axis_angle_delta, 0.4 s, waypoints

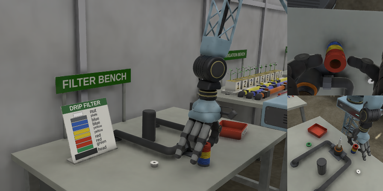R 329 300 60, 0 0 -100, -5 100 0, 49, tips 0 -37 159, 30 109 170, 0 35 161, -30 108 170. Camera -202 1107 448, 70 -68 -21, -69 -72 1

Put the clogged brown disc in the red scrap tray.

position: 1.3 -0.8 7.0; gripper: 4.9; thumb: 0.0 -0.1 0.0; index: 0.0 1.1 -0.8; middle: 0.0 0.0 0.0; ring: 0.0 1.2 -0.9
